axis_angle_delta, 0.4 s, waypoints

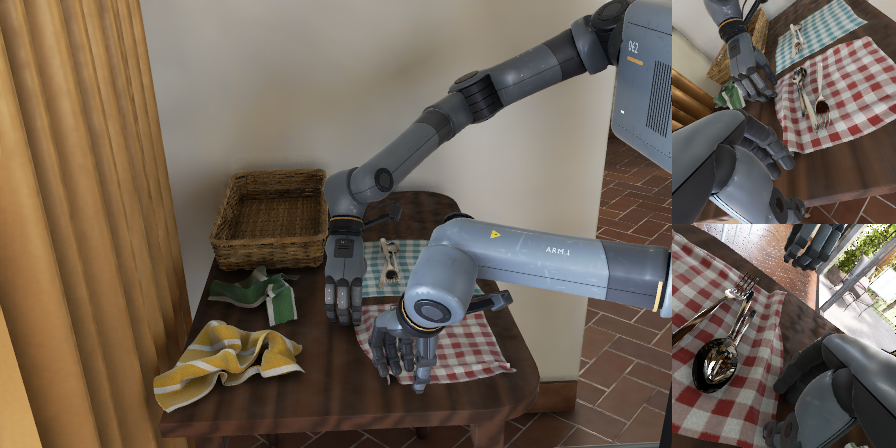R 612 9 17, 1 0 -100, 17 99 0, 29, tips 17 24 123, 26 69 125, 6 69 125, -15 70 121. L 542 271 69, 0 0 -100, -34 94 0, 30, tips 17 -23 124, 26 -69 124, 6 -70 124, -15 -70 121. Base. Camera 647 1064 648, -1 -92 -40, -100 3 -4

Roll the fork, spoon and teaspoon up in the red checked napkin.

right position: 0.5 -0.1 -0.2; rotation: -0.57 0.08 -0.82 1.0; gripper: 2.9; thumb: 0.0 0.0 0.1; index: 0.0 0.2 0.0; middle: 0.0 0.0 0.0; ring: 0.0 0.0 0.0
left position: 0.1 0.0 0.0; thumb: 0.0 0.0 0.0; index: 0.0 0.0 0.0; middle: 0.0 0.0 0.0; ring: 0.0 0.0 0.0
base: 0.0 0.0 0.0
